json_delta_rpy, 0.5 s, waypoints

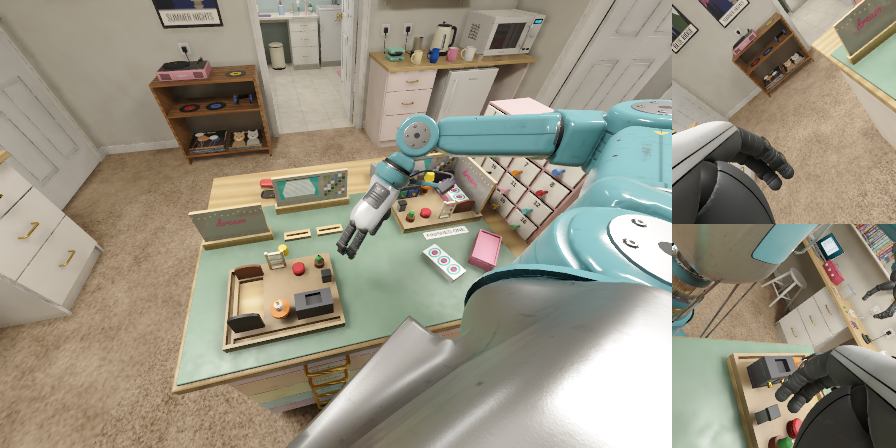R 328 -311 133, 15 3 -99, -7 100 2, 64, tips 15 8 124, 24 86 125, 6 86 125. L 418 299 196, 0 -1 -100, -94 35 -1, 60, tips 15 -9 125, 24 -84 125, 7 -84 125. Base. Head -42 47. Camera 123 -54 534, 51 -46 -73, -67 -74 0

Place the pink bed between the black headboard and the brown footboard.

{"right": {"position": {"x": -60.6, "y": -128.8, "z": -2.9}, "rotation": {"roll": -0.4, "pitch": 3.8, "yaw": -34.1}, "grip": 0.66, "thumb": {"thumb_x": 0.1, "thumb_y": 0.6, "thumb_z": 0.1}, "index": {"index_x": -0.1, "index_y": 0.6, "index_z": -0.1}, "middle": {"middle_x": -0.1, "middle_y": -0.2, "middle_z": 0.0}}, "left": {"position": {"x": 0.1, "y": 0.1, "z": -0.1}, "thumb": {"thumb_x": 0.0, "thumb_y": -0.6, "thumb_z": 0.0}, "index": {"index_x": 0.0, "index_y": 0.6, "index_z": 0.0}, "middle": {"middle_x": 0.0, "middle_y": 0.7, "middle_z": 0.0}}}
